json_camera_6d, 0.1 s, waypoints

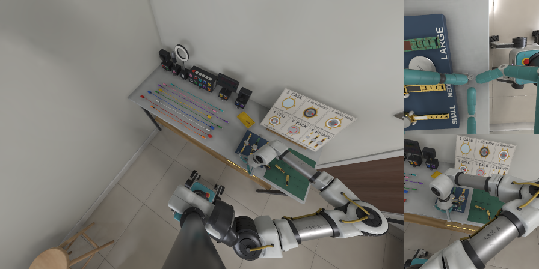R 311 208 938, 1 36 93, -91 38 -14, 15, tips 0 -14 167, 12 7 167, -13 7 167. Base. Camera 953, -1 -36 -93
{"arm": {"position": [0.311, 0.208, 0.938], "rotation": [0.406, 0.850, -0.335, -0.914, 0.381, -0.143], "gripper": 0.015, "thumb": [0.000, -0.014, 0.167], "index": [0.012, 0.007, 0.167], "middle": [-0.013, 0.007, 0.167]}, "base": [0.000, 0.000, 0.000]}

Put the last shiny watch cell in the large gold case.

{"arm": {"position": [0.310, 0.214, 0.954], "rotation": [0.407, 0.850, -0.335, -0.913, 0.382, -0.143], "gripper": 0.016, "thumb": [0.000, -0.014, 0.167], "index": [0.013, 0.007, 0.167], "middle": [-0.012, 0.007, 0.167]}, "base": [0.000, 0.000, 0.000]}
